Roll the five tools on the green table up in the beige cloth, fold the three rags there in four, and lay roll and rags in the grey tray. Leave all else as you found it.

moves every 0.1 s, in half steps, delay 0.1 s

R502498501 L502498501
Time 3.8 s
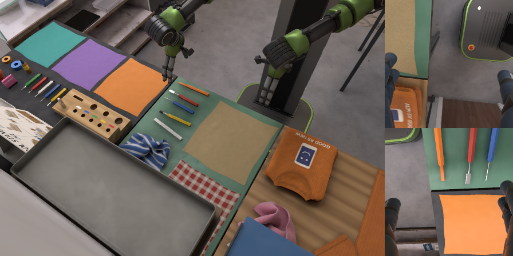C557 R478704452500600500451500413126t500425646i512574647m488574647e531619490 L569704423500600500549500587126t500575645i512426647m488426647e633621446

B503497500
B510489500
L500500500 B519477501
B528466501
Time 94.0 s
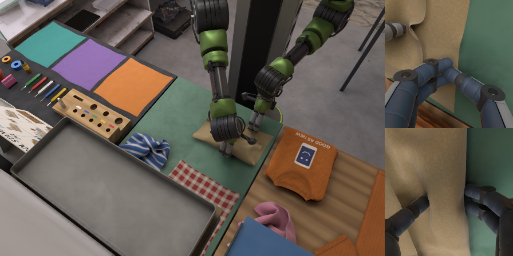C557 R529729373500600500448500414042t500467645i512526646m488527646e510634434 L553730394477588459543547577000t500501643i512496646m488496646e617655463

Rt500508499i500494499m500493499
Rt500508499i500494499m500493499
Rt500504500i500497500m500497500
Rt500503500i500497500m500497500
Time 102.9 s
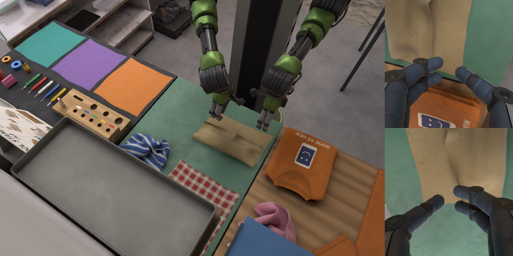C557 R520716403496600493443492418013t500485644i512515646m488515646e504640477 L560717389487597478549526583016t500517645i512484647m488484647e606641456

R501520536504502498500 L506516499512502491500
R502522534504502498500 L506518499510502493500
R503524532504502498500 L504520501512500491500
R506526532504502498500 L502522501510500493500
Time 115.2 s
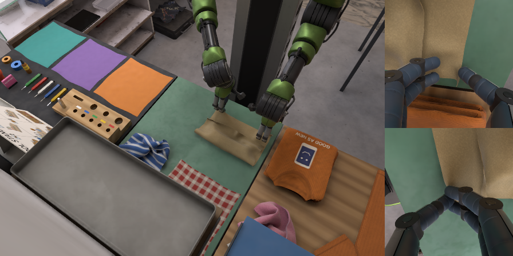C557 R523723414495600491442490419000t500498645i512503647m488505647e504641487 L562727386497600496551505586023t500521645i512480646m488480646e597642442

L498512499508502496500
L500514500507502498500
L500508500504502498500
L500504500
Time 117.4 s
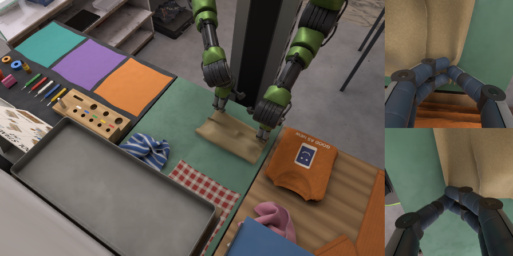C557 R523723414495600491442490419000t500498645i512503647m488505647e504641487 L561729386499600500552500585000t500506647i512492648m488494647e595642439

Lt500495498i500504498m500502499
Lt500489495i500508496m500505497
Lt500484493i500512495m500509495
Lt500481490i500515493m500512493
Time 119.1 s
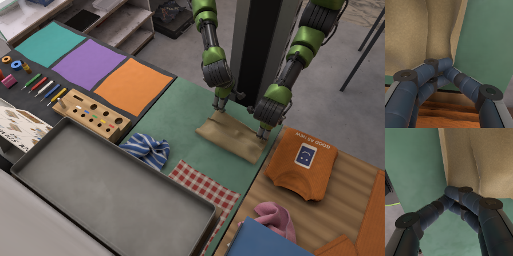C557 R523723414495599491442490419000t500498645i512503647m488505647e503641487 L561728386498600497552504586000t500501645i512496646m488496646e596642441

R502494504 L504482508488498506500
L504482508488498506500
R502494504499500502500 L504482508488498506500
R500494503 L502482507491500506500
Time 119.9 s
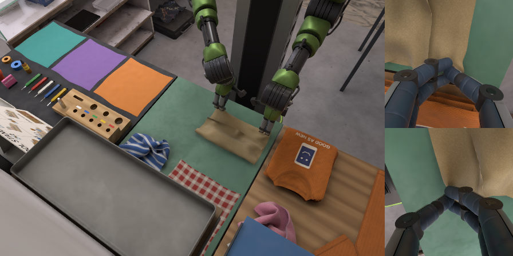C557 R523721415493599487443486419000t500498645i512503647m488505647e503642490 L562722388491599485550517585000t500504645i512496647m488496646e603642451

R502482504492500504500 L502482507492500504500t500498499i500503499m500502499
R500482503494500505500 L502480507492500504500t500499500i500501499m500501500
R499480504494500505500 L504480505491500506500
R499478504495498504500 L504478508492500504500
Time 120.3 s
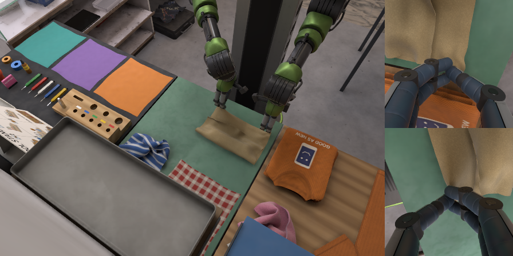C557 R523718415490598483444481420000t500498645i512503647m488505647e503642493 L563719388489597481549522584000t500504645i512496647m488496647e605641455

R502476504493498502500 L502478507491500506500t500500499
R502476504493498502500 L502478507492500504500
R500484503495500504500
Lt500498499i500502499m500501499
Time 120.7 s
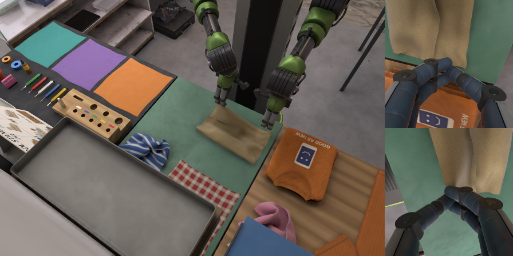C557 R523714415489597480445477420000t500498645i512503647m488505647e502642496 L563715389487596476549527583000t500505645i512496646m488496647e608640459

hold
Li500502499m500501499
Lt500497499
R500498503 Li500503499
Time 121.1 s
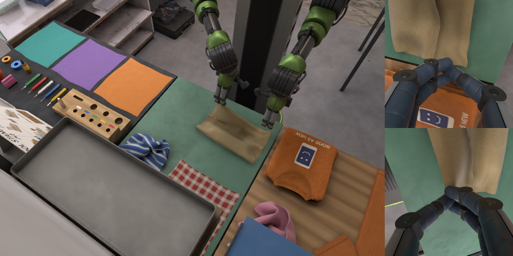C557 R523714415488597479445476420000t500498645i512503647m488505647e502642496 L563715389487596476549527583000t500504645i512496646m488496646e608640459

hold
Li500502499
Lt500498500
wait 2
Lt500499500i500502500m500501500
hold
Li500502500
Lt500500499i500501500m500501500
hold
Li500501499
Lt500499500
Li500502499
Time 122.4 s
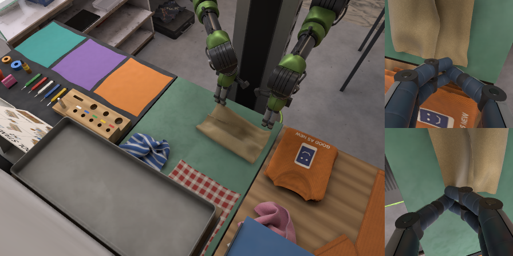C557 R523714415488597479445476420000t500498645i512503647m488505647e502642496 L563715389487596476549527583000t500504645i512496646m488496646e608640459

Lt500498499m500501499
Lt500499499i500501499
hold
Lt500498499i500502499
Lt500497499m500502499
hold
hold
hold
Lm500501500
Lt500498500
hold
Lt500499499
Lt500500499i500501500m500501500
hold
Lt500498499i500502499m500502499
hold
hold
hold
Li500502499
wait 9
L497506500503500500500
L494514501505500496500t500502500i500498500m500497500
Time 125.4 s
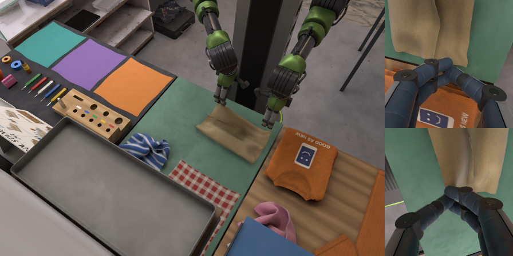C557 R523714415488597479445476420000t500498645i512503647m488505647e502642496 L563715389487596476549527583000t500505645i512496646m488496646e608640459

L493520500509502494500t500512501i500489501m500488501
L492522501509502494500t500518501i500482501m500482501
L491520498509502494500t500517500i500483500m500484500
L493520500509500494500t500510500
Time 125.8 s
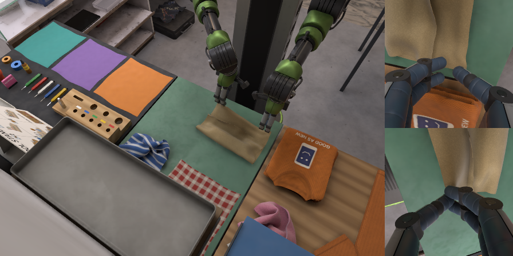C557 R523714415488597479445476420000t500498645i512503647m488505647e502642496 L562719389489598482550521584020t500520646i512482647m488482647e605641454

L493518500510500493500
L494518501510500493500t500502500m500498500
L494518501509502494500
L496518499509502494500
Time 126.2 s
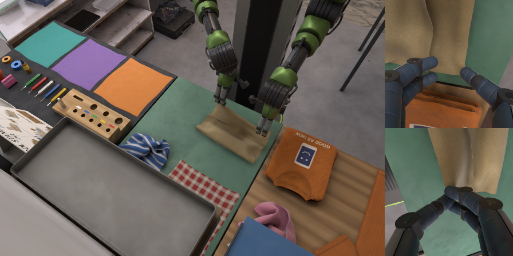C557 R523714415488597479445476420000t500498645i512503647m488505647e502642496 L561723389493599488551514585029t500524645i512477646m488478646e602642449

L496516499509502494500
L496516499508502496500
L497516500508502496500
L497516500508500496500
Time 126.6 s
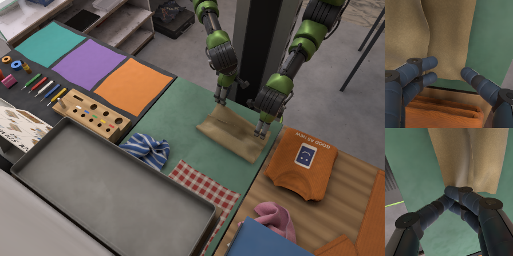C557 R523714415488597479445476420000t500498645i512503647m488505647e502642496 L560726388496600493553508585030t500524645i512477646m488478646e599642445

L498514499508500496500
L498512499508500496500
L497512500508502496500
L497512500506502495500
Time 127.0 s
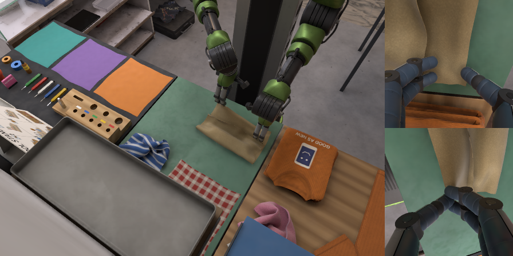C557 R523714415488597479445476420000t500498645i512503647m488505647e502642496 L560728388498600498553503585030t500524645i512477646m488478646e596642441

hold
hold
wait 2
Lt500496500i500503500m500503500
Li500504500m500504500
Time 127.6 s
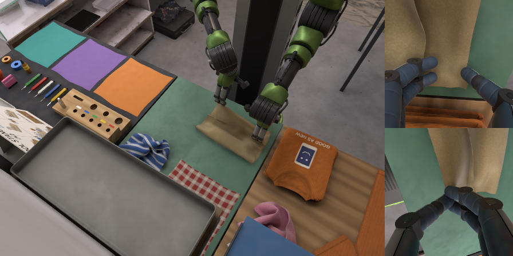C557 R523714415488597479445476420000t500498645i512503647m488505647e502642496 L559730388500600500553500585029t500524645i512477646m488478646e595642440

Lt500495500m500504500
Lt500495500i500504500m500504500
Lt500495500i500504500m500504500
Lt500495500i500504500m500504500
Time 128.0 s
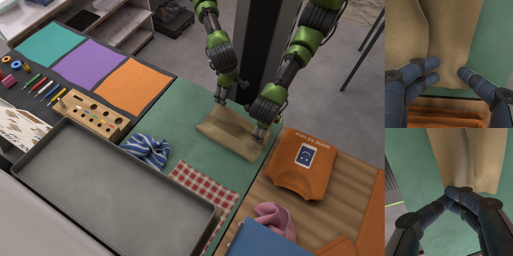C557 R523714415488597479445476420000t500498645i512503647m488505647e502642496 L559730388500600500553500585020t500519645i512481646m488482646e595642440

Lt500495500i500504500m500504500
Lt500495500i500504500m500504500
Lt500495500i500505500m500504500
Lt500495500i500505500m500504500
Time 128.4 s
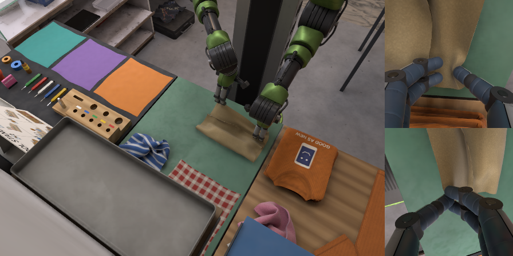C557 R523714415488597479445476420000t500498645i512503647m488505647e502642496 L559730388500600500553500585010t500513645i512485646m488486646e595642440

Lt500495500i500505500m500505500
Lt500495500i500505500
Lt500495500i500505500m500505500
Lt500495500i500505500m500505500
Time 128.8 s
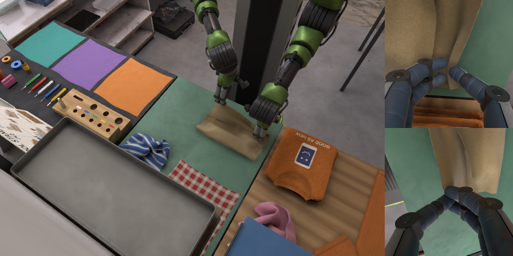C557 R523714415488597479445476420000t500498645i512503647m488505647e502642496 L559729388500600500553500585000t500508646i512490647m488491647e595642440

Lt500494500i500505500m500505500
Lt500496500i500506500m500506500
Lt500499499i500506499m500507499
Li500507499m500507499
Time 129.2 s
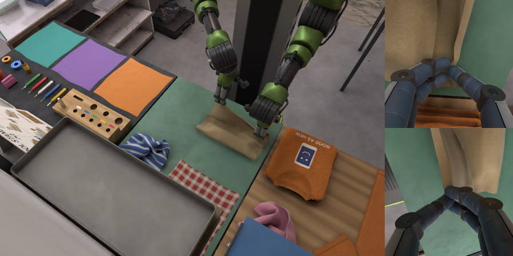C557 R523714415488597479445476420000t500498645i512503647m488505647e502642496 L560729388500600500553500585000t500506647i512493648m488493648e595642440

Lt500488494i500508496m500508496
Lt500479490i500513493m500513493
Lt500473485i500517490m500517490
hold
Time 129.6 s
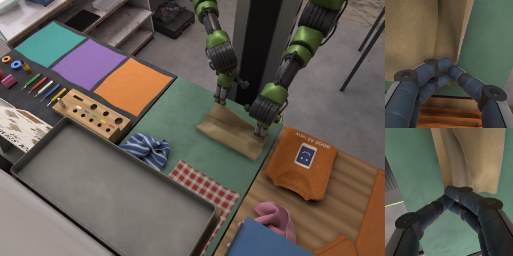C557 R523714415488597479445476420000t500498645i512503647m488505647e502642496 L559729388500600500553500585000t500506646i512496646m488497646e595642440

Lt500476486i500516492
Lm500513493
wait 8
L502498501498500503500
L502494501495500504500
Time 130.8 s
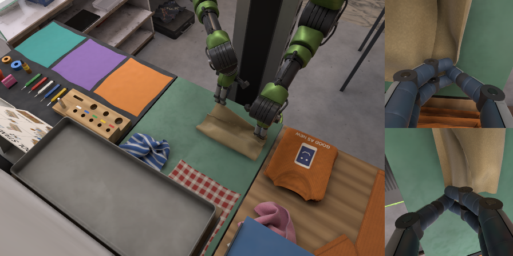C557 R523714415488597479445476420000t500498645i512503647m488505647e502642496 L559729388500600500553500585000t500504646i512496646m488499645e595642440

L503490502492500504500
L502486504492500504500t500480488
L502484504492500504500
L502484504492500504500
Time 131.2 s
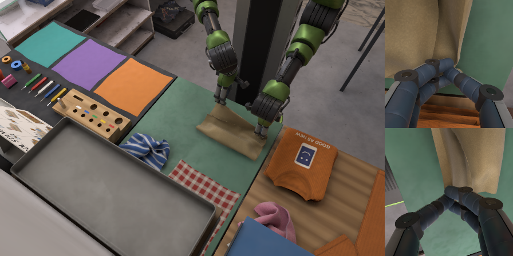C557 R523714415488597479445476420000t500498645i512503647m488505647e502642496 L560728388498600496553505584000t500501644i512498646m488499645e598642443

L502484504491500506500
L502484507491500506500
L501482506491500506500
L502482507492500504500
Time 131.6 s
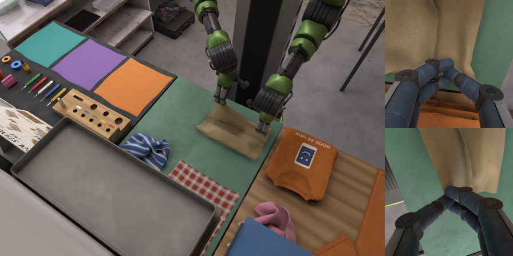C557 R523714415488597479445476420000t500498645i512503647m488505647e502642496 L560725389495600491553510584000t500501644i512498646m488498645e600642447

Lt500502500i500499500m500499500
hold
Lt500499499i500502500m500502500
Lt500491495i500507497m500507497
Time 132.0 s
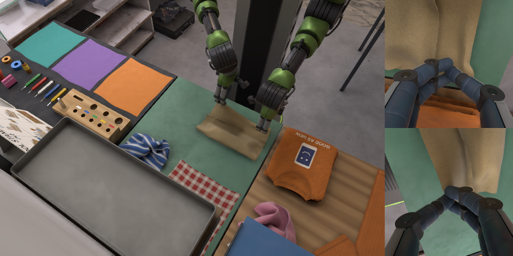C557 R523714415488597479445476420000t500498645i512503647m488505647e502642496 L560723389493599488553514584000t500504645i512496646m488497646e602642449

Lt500494497i500505498m500504498
Lt500499500i500500499m500499500
Lt500501500i500499500
Lt500500499
Lt500499499i500501500
Lt500498499i500502500m500501500
L500500503t500500499i500499500m500499500
L502504504t500508501i500492501m500491501
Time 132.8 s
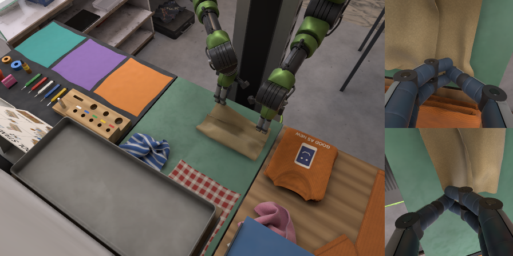C557 R523714415488597479445476420000t500498645i512503647m488505647e502642496 L560723389493599488553514584000t500505645i512496646m488497646e602642449

L504506505503500500500t500517501i500484501m500483501
L504508505504500498500t500519501i500482500m500481501
L502508504504500498500t500513500i500487500m500487500
L501508506504500498500
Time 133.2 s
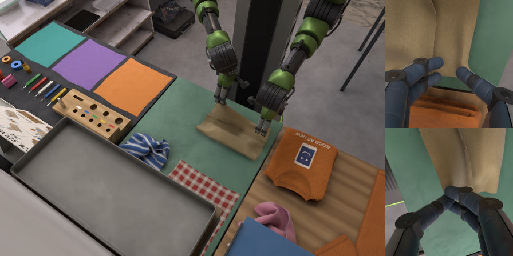C557 R523714415488597479445476420000t500498645i512503647m488505647e502642496 L561725390494599490553512584025t500522645i512480646m488480647e601642449

L501510506504500498500m500498500
L502510504
L502510504502500497500
L502510504
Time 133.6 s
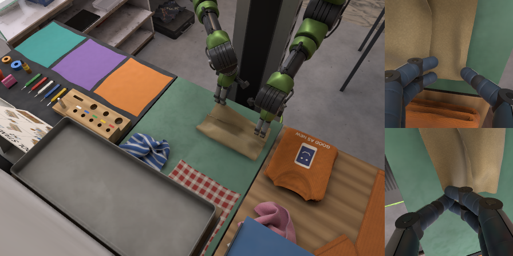C557 R523714415488597479445476420000t500498645i512503647m488505647e502642496 L561726390495600492553509584029t500524645i512478647m488477647e601642448

L500510503
L500510503
L500512503
L500512503502500501500
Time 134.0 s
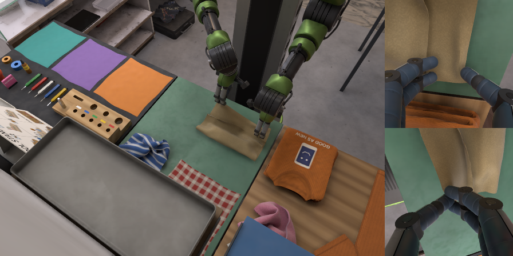C557 R523714415488597479445476420000t500498645i512503647m488505647e502642496 L561728391496600492553508584029t500524645i512478647m488477647e600642447

L502510501
hold
hold
Lt500500501
L500504500
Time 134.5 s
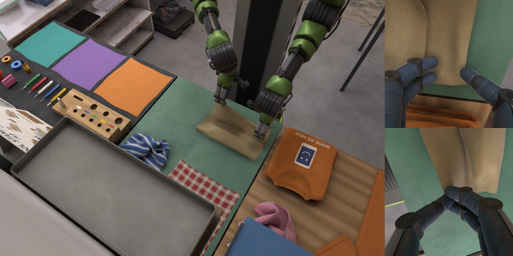C557 R523714415488597479445476420000t500498645i512503647m488505647e502642496 L561729391496600494553508584029t500524645i512478647m488477647e600642446

hold
Lt500496501i500505500m500505500
hold
Li500505500m500505500
L500506500t500495500i500505500m500505500
Lt500495500i500505500m500505500
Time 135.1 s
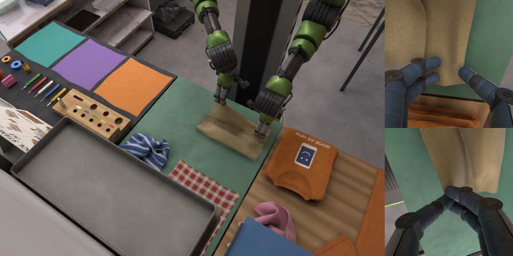C557 R523714416488597479445476420000t500498645i512503647m488505647e502642496 L561729391496600494553507584021t500521646i512482647m488482647e599642446

Lt500495500i500505500m500505500
Lt500495500i500505500m500505500
Lt500495500i500505500m500505500
Li500506500m500505500
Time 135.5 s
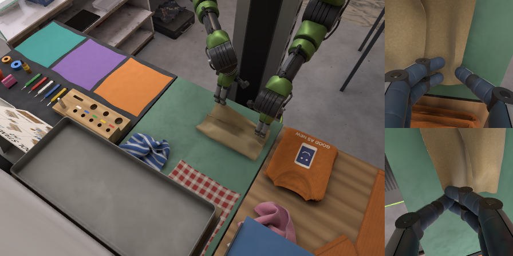C557 R523714415488597479445476420000t500498645i512503647m488505647e502642496 L561729391496600494553507584010t500515645i512488647m488488647e599642446

Lt500496501i500506500m500505500
Lt500496501i500506500m500505500
Lt500496501i500506500m500506500
Lt500495500i500506500m500506500
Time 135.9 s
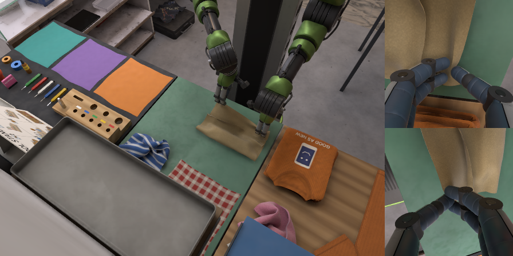C557 R523714415488597479445476420000t500498645i512503647m488505647e502642496 L561729391496600494553508584000t500510645i512494647m488493647e600642446

Lt500495500m500506500
Lt500494500i500505499
Lt500495498i500505498m500504498
Lt500490496i500510496m500509496
Lt500485493i500514494m500513494
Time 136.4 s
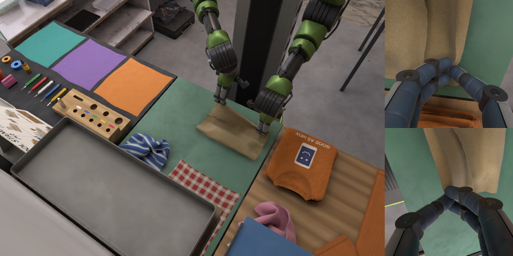C557 R523714416488597479445476420000t500498645i512503647m488505647e502642496 L561729391496600493553508584000t500508646i512496648m488496648e600642446

Lt500485493i500514494m500513494
hold
hold
hold
Li500513494
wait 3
L502506504
hold
hold
Lt500485493
hold
hold
L502502504
L502500504498500499500
L502496504497500500500
L502492504
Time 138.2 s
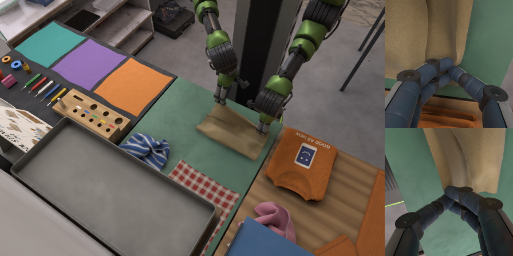C557 R523714415488597479445476420000t500498645i512503647m488505647e502642496 L561729391496600493553509584000t500508646i512497648m488497647e600642447

L502488504496500502500
L500484503
L500482503495500504500
L502480501492500504500
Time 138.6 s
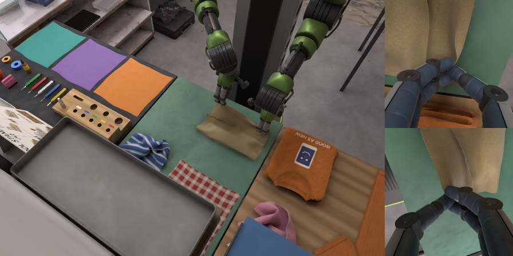C557 R523714415488597479445476420000t500498645i512503647m488505647e502642496 L561727391494599491553511584000t500508646i512497648m488497647e601642449

L500480503491500506500
L500476503489500504500
L500474503491500506500
L502472504491500506500
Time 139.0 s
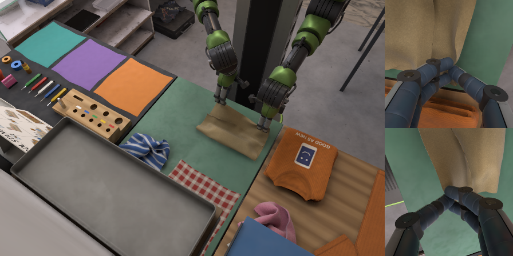C557 R523714415488597479445476420000t500498645i512503647m488505647e502642496 L561723391492598485553517583000t500508646i512497648m488497647e604641453

L500470503490500507500
L502468504488500506500
L502466504488500506500
L502468504489500504500
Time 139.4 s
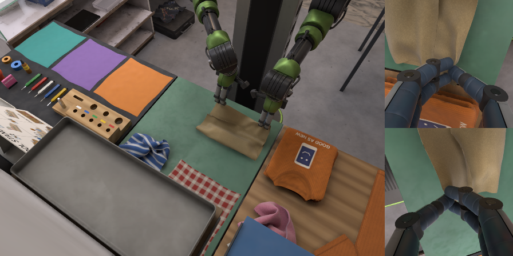C557 R523714415488597479445476420000t500498645i512503647m488505647e502642496 L561717391488597479552525582000t500508646i512497648m488497647e608641457

L500476503
hold
hold
hold
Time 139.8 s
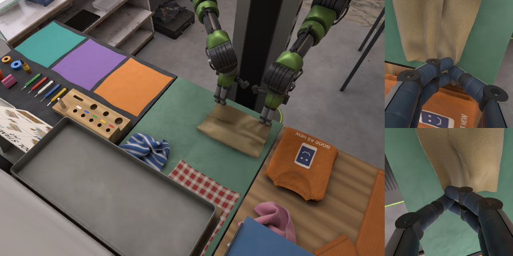C557 R523714415488597479445476420000t500498645i512503647m488505647e502642496 L561715391487596476551527581000t500508646i512497648m488498647e609640459

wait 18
R499494502 L500494500499500502500
R497490500497498500500 L501490498498500503500
R496488499496498502500 L501488496
R494488501 L501488496496500502500
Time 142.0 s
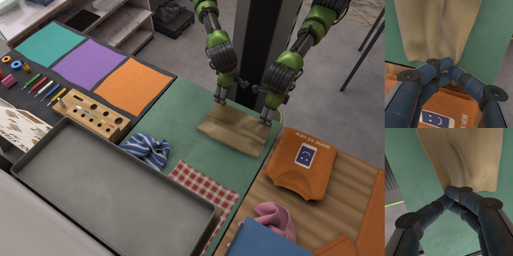C557 R523713415488597479445476420000t500498645i512503647m488505647e502642497 L561714391486596475551528581000t500508646i512497648m488498647e609640460

R496486502496500502500 L501486496496500502500
R496486502496500502500 L501486496496498502500
R496486502 L501486496496498502500
R494486501498498503500 L501486496496498502500
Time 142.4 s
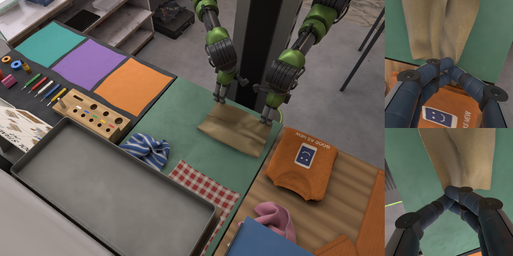C557 R522710415487596476446473420000t500498645i512503647m488505647e502642498 L561712390485595473550531581000t500508646i512497648m488498647e610640460

R494486501498498503500 L501486496
R494486501496498502500 L501488496496500502500
R496486502496500502500 L501488496
R496486499496500502500 L501488496496500502500
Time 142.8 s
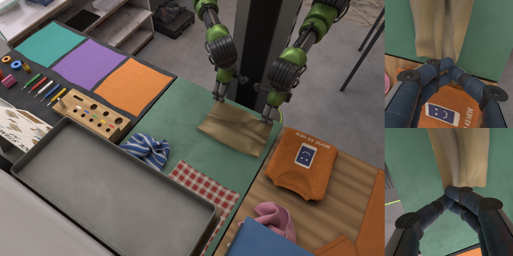C557 R521708415486596475447471420000t500498645i512503647m488505647e502642499 L561709389484594471550533580000t500508646i512497648m488498647e610640461

R497490500
hold
L502498501
hold
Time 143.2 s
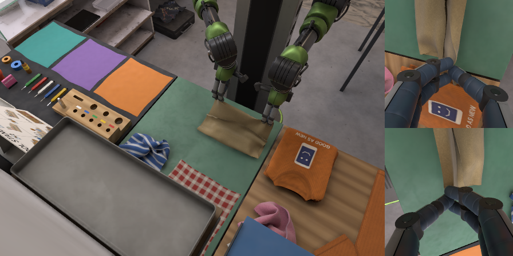C557 R520707415485595473447470421000t500498645i512503647m488505647e502642500 L561708388483594470549534580000t500508646i512497648m488498647e610640461

hold
hold
hold
hold
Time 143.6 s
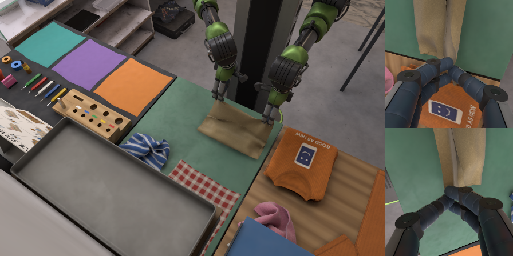C557 R520707415485595473447470421000t500498645i512503647m488505647e502642500 L561708388483594470549534580000t500508646i512497648m488498647e610640461

hold
hold
hold
hold
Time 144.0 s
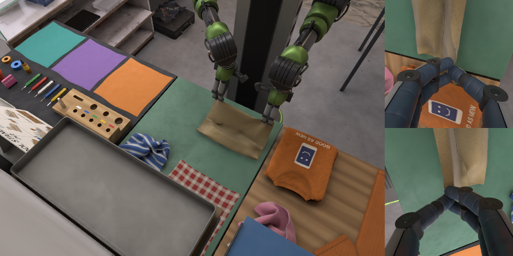C557 R520707415485595473447470421000t500498645i512503647m488505647e502642500 L561708388483594470549534580000t500508646i512497648m488498647e610640461

hold
hold
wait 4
R500494500499500502500 L498494499499500502500
R498490496 L497488498
